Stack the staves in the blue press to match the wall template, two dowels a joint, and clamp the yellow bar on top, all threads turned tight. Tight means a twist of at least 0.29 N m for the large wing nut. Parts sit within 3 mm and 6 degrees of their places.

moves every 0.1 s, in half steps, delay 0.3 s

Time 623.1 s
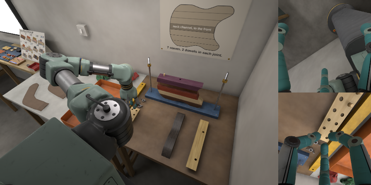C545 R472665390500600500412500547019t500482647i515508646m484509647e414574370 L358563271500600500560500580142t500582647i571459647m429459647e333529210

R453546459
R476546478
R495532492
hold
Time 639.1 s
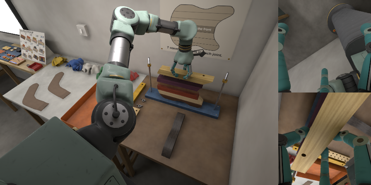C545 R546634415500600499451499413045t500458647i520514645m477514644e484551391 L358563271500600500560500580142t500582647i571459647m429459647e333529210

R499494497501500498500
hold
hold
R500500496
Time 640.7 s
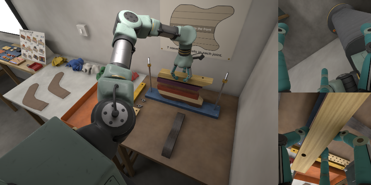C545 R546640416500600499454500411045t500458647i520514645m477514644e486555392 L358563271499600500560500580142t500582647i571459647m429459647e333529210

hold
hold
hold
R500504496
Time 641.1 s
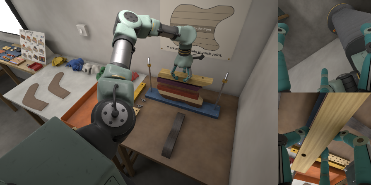C545 R546640416500600499454500411045t500458647i520514645m477514644e486555392 L358563271500600500560500580142t500582647i571459647m429459647e333529210

R500514496500502500500t500514496i497494498m499493499
R501514494t500505499i500497499m499498500
Rt500499500i501500500m499500500
Rt500498500i503500500m498501500
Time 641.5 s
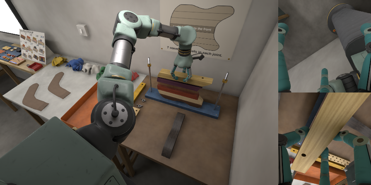C545 R546640416500600500454500411045t500458647i520514645m477514644e486555392 L358563271500600500560500580142t500582647i571459647m429459647e333529210

Rt500497500i504501500m497501500
hold
R501494498t500496500i505502500m495502500
R501468498t500493500i517508501m487507501
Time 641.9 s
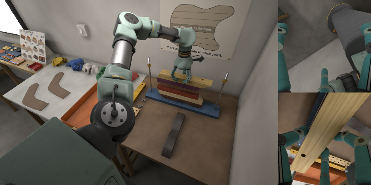C545 R546642415500600499453500412050t500456647i521516645m476515644e486556393 L358563271500600500560500580142t500582647i571459647m429459647e333529210

R497442493502502501500t500496500m487507502
R483428478502508501500t500501500i513505501m490506502
R464436459500518500500t500505500i496496501m504498501
R442468438500528500500t500512500i490493501m510494501
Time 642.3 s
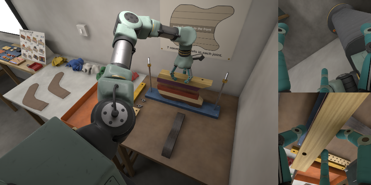C545 R546639416500600499453499412067t500450647i531520646m467519645e486555392 L358563271499600500560500580142t500582647i571459647m429459647e333529210

R426506426500536500500t500512500m510494500
R414532423500542500500t500512500i489493500m511494500
R409542430498542499500t500513500i489493500m511493500
R405548437497542501500t500513500i489493500m511493500
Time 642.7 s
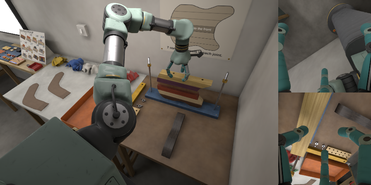C545 R539630408500600500442500419060t500458647i531518647m468519647e478548391 L358563271499600500560500580142t500582647i571459647m429459647e333529209

R402550442499542502500t500513500i494497500m505497500
R399552447500542500500t500506499i495497499m505497499
R400552450500542500500t500506499e400542478
R400554450500542500500t500503499i494497498m506497498
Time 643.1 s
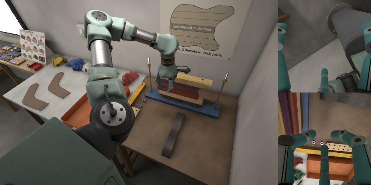C545 R521639395500600500422500437031t500474647i519511647m480511647e460551390 L358563271500600500560500580142t500582647i571459647m429459647e333529210

R400554452499542502500t500502500i499500500m502499500
R400554452499542502500t500502499i495497498m504498498
R400552452499540502500t500507497i491495495m509495495
R398552451502540501500t500500501i502501501m499501501
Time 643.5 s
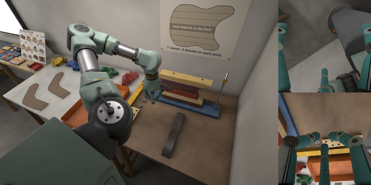C545 R502649386501600500408501461019t500481646i514508646m485509646e442558386 L358563271499600500560500580142t500582647i571459647m429459647e334529210

R400554452502540501500e395554426
R400554452500542500500t500497502e402550416
R400554452499542502500e405544406
R405554453499540502500e414546400
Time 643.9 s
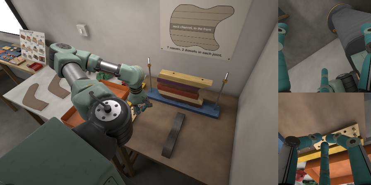C545 R483660377501600500401501487012t500484646i511507645m489507645e423570377 L358563271499600500560500580142t500582647i571459647m429459647e334529210

R415550459501536503500e426542403
R440548472502526501500e452538426
R470550484500514500500
R491534495
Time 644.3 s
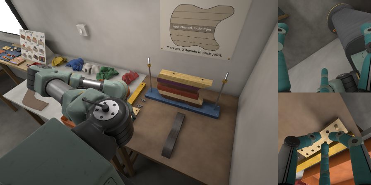C545 R465671368500600500401501514019t500482647i515509647m485509647e405579360 L358563271500600500560500580142t500582647i571459647m429459647e334529210

hold
hold
hold
R503498499
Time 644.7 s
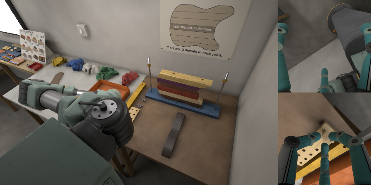C545 R458678365501600500403501523019t500482647i515509647m485509647e399586350 L357563270500600500560500580142t500582647i571459647m429459647e333529210

hold
hold
R504500500
R505500503
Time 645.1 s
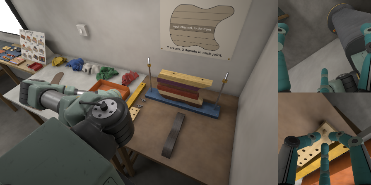C545 R458679366500600500403500523019t500482647i515509647m485509647e399587350 L358563271500600500560500580142t500582647i571459647m429459647e333529210

hold
hold
hold
R501512498
R501524498
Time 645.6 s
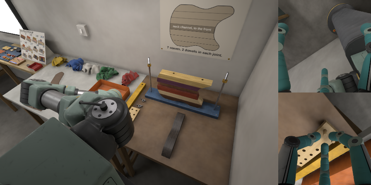C545 R459679366500600500403500523019t500482647i515509647m485509647e399587351 L358563271500600500560500580142t500582647i571459647m429459647e333529210

R501532498
R500528500
R501520498
R503510499t500504500i496498500m504498500
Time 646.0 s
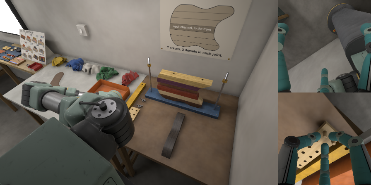C545 R459682366500600500403501523019t500482647i515509647m485509647e399589350 L358563271500600500560500580142t500582647i571459647m429459647e333529210

R503504499t500505500i495497500m504497500
Rt500505500m505497500
Rt500505500i495497500m505497500
Rt500503499i495497498m505497498
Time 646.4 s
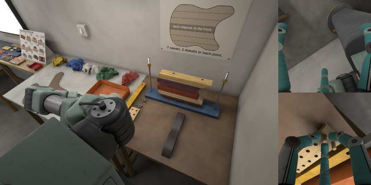C545 R458686366500600500403500523016t500484647i514508647m486508647e400594349 L358563271500600500560500580142t500582647i571459647m429459647e333529210

Rt500507496i490494494m509495494
Rt500511493i485491490m515492490
R503484499t500512493i484491490m515491490
R503458499i485492490e497460508
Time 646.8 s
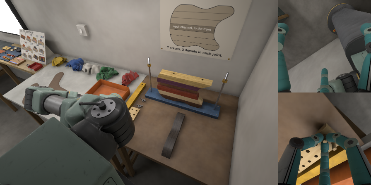C545 R458686366500600500403500523007t500488647i510506647m490506647e400594349 L358563271500600500560500580142t500582647i571459647m429459647e333529210

R515434507e505436526
R539420517
R564422530
R583430540
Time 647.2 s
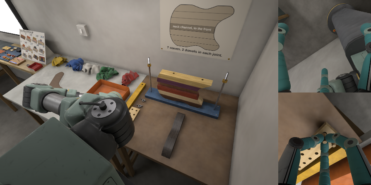C545 R458681366500600500403500523004t500490645i509505646m491505646e399591349 L358563271500600500560500580142t500582647i571459647m429459647e333529210

R594440546
R599444549e587450587
R599444549e593446578
R598442547
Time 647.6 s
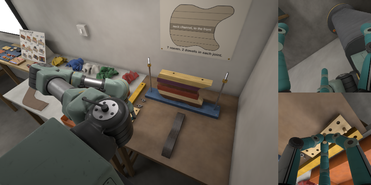C545 R470668372500600500403500523004t500490645i509505646m491505646e407579362 L357563270500600500560500580142t500582647i571459647m429459647e334529210

R596442546
R596440546
R595442547
R593444551
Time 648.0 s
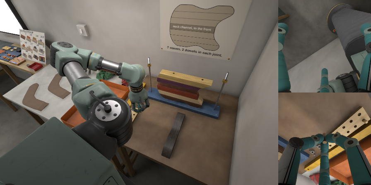C545 R488657382500600500403500523004t500490645i509505646m491505646e424569378 L358563271500600500560500580142t500582647i571459647m429459647e333529210

R592444557
R589444562
R584446566
R578448572
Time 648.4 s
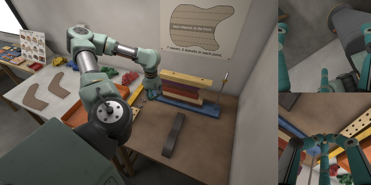C545 R506647391500600499403500522004t500490645i509505646m491505646e441561386 L358563271500600500560500580142t500582647i571459647m429459647e334529210

R574448579e572486514
R571450584e573490512
R565452585
R562454586
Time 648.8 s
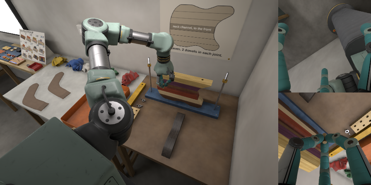C545 R522637405500600499403500522004t500490645i509505646m491505646e455556390 L358563271500600500560500580142t500582647i571459647m429459647e334529210

R552468572
R537492551
R521508527
hold
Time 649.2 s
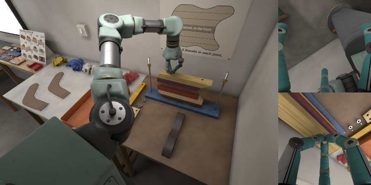C545 R534629422500600499403500523004t500490645i509505646m491505646e470555393 L358563271500600500560500580142t500582647i571459647m429459647e333529210

hold
hold
hold
hold
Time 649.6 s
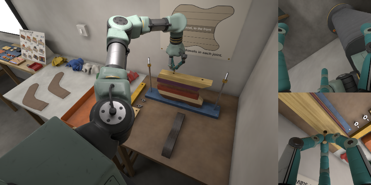C545 R538630427500600499403500523004t500490645i509505646m491505646e478558393 L358563271499600500560500580142t500582647i571459647m429459647e333529210

hold
hold
R500498496
R499496494
hold
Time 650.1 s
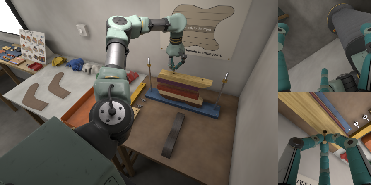C545 R537630427500600500403500523004t500490645i509505646m491505646e477558393 L358563271500600500560500580142t500582647i571459647m429459647e333529210

hold
hold
R501506498
R501516498
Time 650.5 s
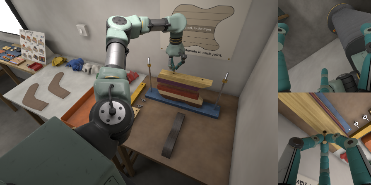C545 R537630427500600500403500522004t500490645i509505646m491505646e477558393 L358563271500600500560500580142t500582647i571459647m429459647e333529210

R499522497
R499520497
R499512497
hold
hold
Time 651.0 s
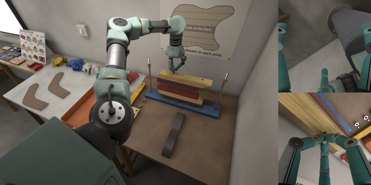C545 R537633427500600500403500522004t500490645i509505646m491505646e477560394 L358563271499600500560500580142t500582647i571459647m429459647e333529210

hold
hold
hold
hold
hold
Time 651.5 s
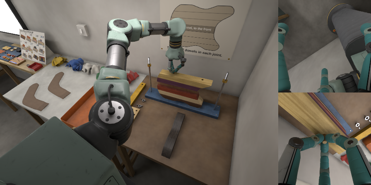C545 R537635427500600500403500523004t500490645i509505646m491505646e477561394 L358563271500600500560500580142t500582647i571459647m429459647e333529210

R499506497
R500514496t500508496i489493493m512494493
R500512496t500503499i496498498m504498498
Rt500499500i501500500m499500500
Rt500498500i502501500m498501500
Rt500497500i502502500m497501500
hold
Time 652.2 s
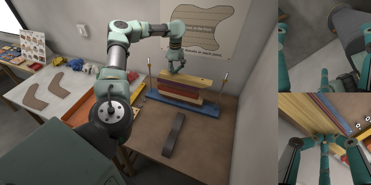C545 R537637427500600500403500522005t500489646i509505646m491505646e477562394 L358563271500600500560500580142t500582647i571459647m429459647e333529210

R501498498i501501500m499501500
Ri502501500m499501500
R501494498t500499500i503501500m498502500
R500470496
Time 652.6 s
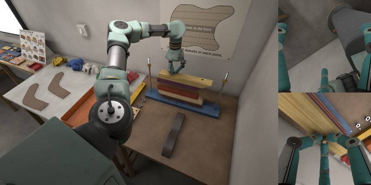C545 R537637427500600500403500523011t500486646i511507646m488506646e477562394 L358563271500600500560500580142t500582647i571459647m429459647e333529210

R495448492t500498500i502501500m498501500
R470452477t500498500m498501500
R444476458t500498500i501501500
R420510443m499501501
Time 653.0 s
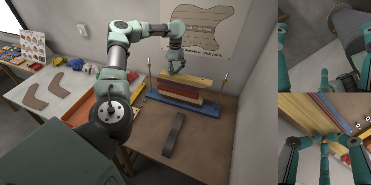C545 R537636427500600500403500522015t500485646i514508646m487508646e477562394 L358563271500600500560500580142t500582647i571459647m429459647e333529210

R410534437
R408546436t500499501
R408550436e407514480
R410550437
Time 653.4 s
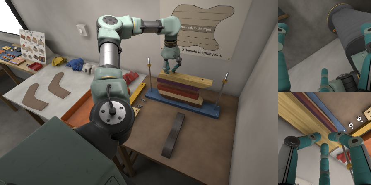C545 R528631421500600500403500523018t500483646i515509646m485509646e466556392 L358563271499600500560500580142t500582647i571459647m429459647e333529209

R408548436
R409548434
R407548433
R408548436499502502500
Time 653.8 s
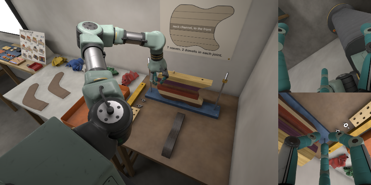C545 R511641409500600500403500522019t500482647i515509646m484509647e448559389 L358563271500600500560500580142t500582647i571459647m429459647e333529210

R408548436
R408550436499506502500e414540445
R408550436500508500500e413540435
R410548437500512500500
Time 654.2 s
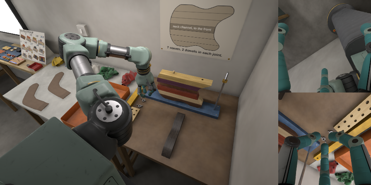C545 R493650398500600500403500523019t500482647i515509646m485509647e431565382 L358563271499600500560500580142t500582647i571459647m429459647e334529210

R410548437500514500500
R408548436501518503500
R410550437501522503500
R413548439499524502500e430544396
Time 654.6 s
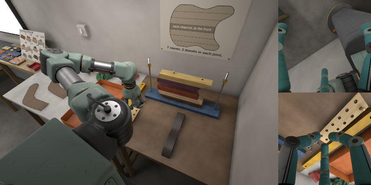C545 R476660386501600500404501528019t500482647i515509646m485509647e414572370 L358563271500600500560500580142t500582647i571459647m429459647e334529210

R423548445500524500500e442534400
R446548462500516500500e464536426
R473550479499510502500e483542459
R493532493e496532483
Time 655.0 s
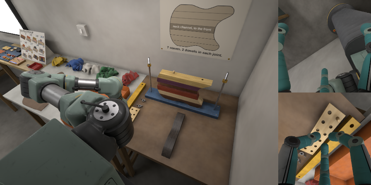C545 R459670374500600500408500540019t500482647i515509646m485509647e400582352 L358563271500600500560500580142t500582647i571459647m429459647e334529210

Re499510497
R503502502
hold
hold
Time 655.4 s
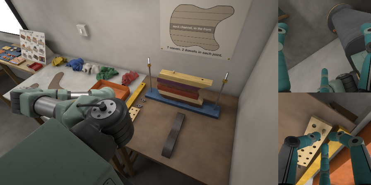C545 R451678369500600500412500548019t500482647i515509646m485509647e395589342 L357563270500600500560500580142t500582647i571459647m429459647e333529210

hold
hold
R504498500
R506498501
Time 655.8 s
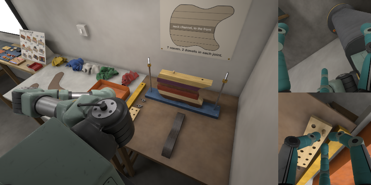C545 R451679369500600500412500548019t500482647i515509646m485509647e395589342 L358563271500600500560500580142t500582647i571459647m429459647e334529210

hold
hold
hold
R502512501
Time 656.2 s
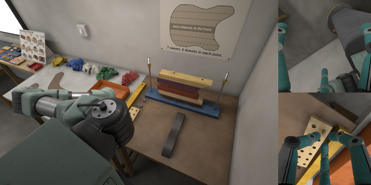C545 R451679369500600500412500548019t500482647i515509646m485509647e395589343 L358563270500600500560500580142t500582647i571459647m429459647e334529210

R502526501
R503532499
R503528499
R503518499
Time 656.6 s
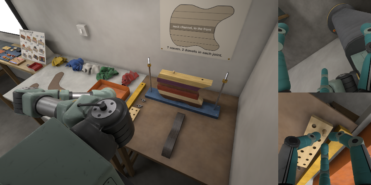C545 R452680369500600500412500548019t500482647i515509646m485509647e396589343 L358563270500600500560500580142t500582647i571459647m429459647e334529210

R503510499t500505500i498498501m504497500
R503504499t500506500i497498501m505497500
Rt500506499i496498500
R501500498t500505500i495497500m505497500
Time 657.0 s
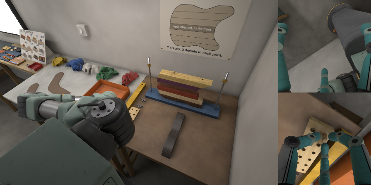C545 R452685369500600499412500548019t500482647i515509646m485509647e396595342 L358563271500600500560500580142t500582647i571459647m429459647e334529210

Rt500502499i497498498m503498498
R503498499501498498500t500506497i492495495m509495495
Rt500511494i486492491m514492491
Rt500512493i485492490m515491490
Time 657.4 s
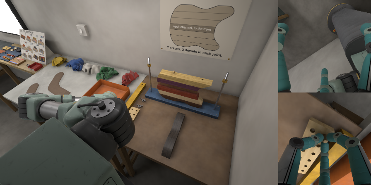C545 R452686369500600500412500548008t500489647i511506647m490506647e396596342 L358563271500600500560500580142t500582647i571459647m429459647e334529210

R503494499i485492491
R501472498
R506446501e496448514
R528428508m514492491e509438539
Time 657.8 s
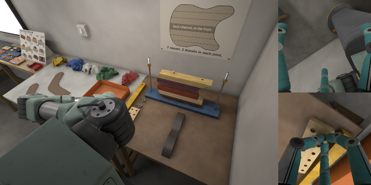C545 R452686369501600500412500547004t500491646i510506645m491505646e396596341 L358563271500600500560500580142t500582647i571459647m429459647e334529210

R560424514
R589434520
R604444526
R611454529
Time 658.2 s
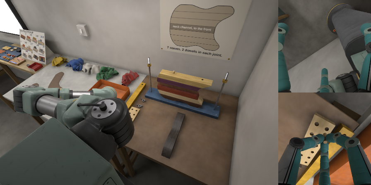C545 R454676370501600500412500547004t500491645i510506645m491505646e396588344 L357563270500600500560500580142t500582647i571459647m429459647e334529210

R612454527e593462605
R612454527
R611454526
R611454526
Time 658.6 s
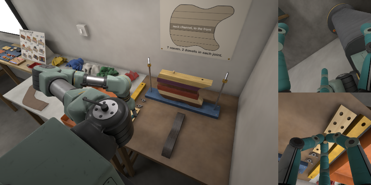C545 R473666375500600500412500547004t500491645i510506645m491505646e407581363 L358563271500600500560500580142t500582647i571459647m429459647e334529210

R611454526
R611454526
R609454525
R609454525
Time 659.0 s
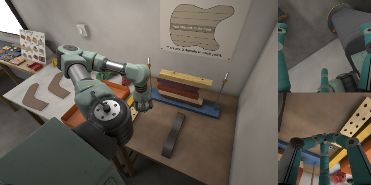C545 R494658381500600500412500547004t500491645i510506645m491505646e427574380 L358563271500600500560500580142t500582647i571459647m429459647e334529210

R609452525
R609452525
R609452525
R609454525
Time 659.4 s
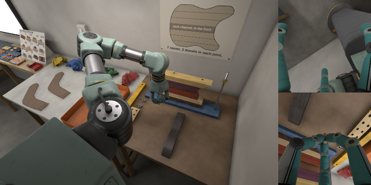C545 R515649386500600500412500547004t500491645i510506645m491505646e447568390 L358563271500600500560500580142t500582647i571459647m429459647e334529210

R609454525m515493491
R610454528
R609454530
R606454535
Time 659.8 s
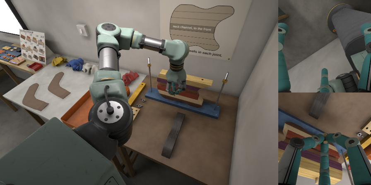C545 R535641392500600500412500547004t500491645i510506645m491505646e466563394 L358563271500600500560500580142t500582647i571459647m429459647e334529210

R602454540
R598456547
R592464550
R569486540
